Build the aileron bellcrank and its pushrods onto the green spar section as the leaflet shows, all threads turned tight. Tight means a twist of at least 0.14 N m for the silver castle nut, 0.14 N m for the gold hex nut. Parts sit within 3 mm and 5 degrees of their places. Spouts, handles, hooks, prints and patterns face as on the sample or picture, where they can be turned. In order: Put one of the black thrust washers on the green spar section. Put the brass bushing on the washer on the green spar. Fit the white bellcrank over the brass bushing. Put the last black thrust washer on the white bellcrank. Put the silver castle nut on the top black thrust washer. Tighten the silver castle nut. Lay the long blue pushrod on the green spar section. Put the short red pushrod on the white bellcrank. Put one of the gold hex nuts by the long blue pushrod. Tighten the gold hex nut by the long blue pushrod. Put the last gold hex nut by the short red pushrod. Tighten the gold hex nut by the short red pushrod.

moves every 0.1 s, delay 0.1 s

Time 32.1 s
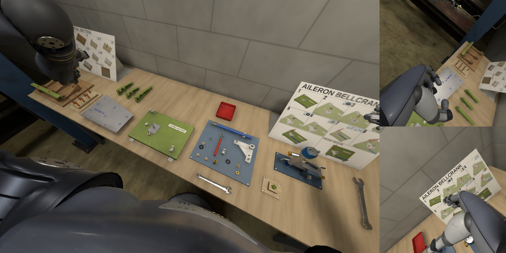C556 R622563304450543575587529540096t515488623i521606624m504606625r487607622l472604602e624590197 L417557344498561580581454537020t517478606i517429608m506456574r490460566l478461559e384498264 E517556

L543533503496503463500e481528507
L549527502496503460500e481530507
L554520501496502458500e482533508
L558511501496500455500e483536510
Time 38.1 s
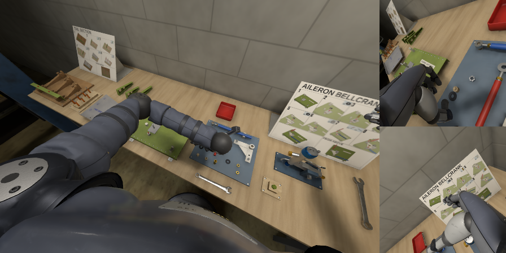C556 R622563304450543575587529540096t515488623i521606624m504606625r487607622l472604602e624590197 L515643322500600500556500417020t517478606i517429608m506456574r490460566l478461559e456583328 E517556

hold
L500505500
L501510500e503498501
L501514499e505494502
L501514500e504497501
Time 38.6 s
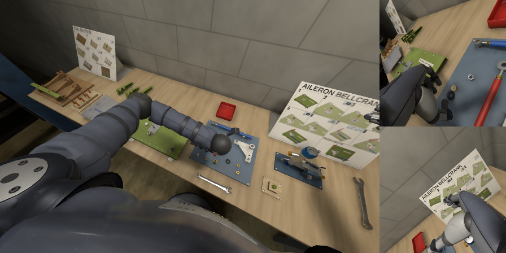C556 R622563304450543575587529540096t515488623i521606624m504606625r487607622l472604602e624590197 L515647322500600500556500417020t517478606i517429608m506456574r490460566l478461559e457582329 E517556

L501514500
L500513500
L499511500
L499509500
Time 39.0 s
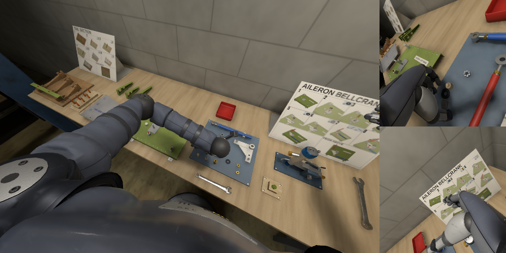C556 R622563304450543575587529540096t515488623i521606624m504606625r487607622l472604602e624590197 L515652322500600500556500417020t517478606i517429608m506456574r490460566l478461559e457584328 E517556

hold
L500501500
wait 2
L500501500
hold
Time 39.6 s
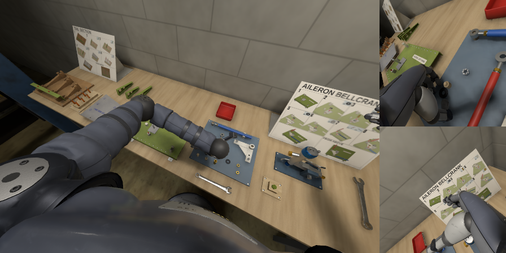C556 R622563304450543575587529540096t515488623i521606624m504606625r487607622l472604602e624590197 L515653322500600500556500417020t517478606i517429608m506456574r490460566l478461559e457584327 E517556

L500501500
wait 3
L499500500t501496500i501504500
Lt501495500
Li501505500
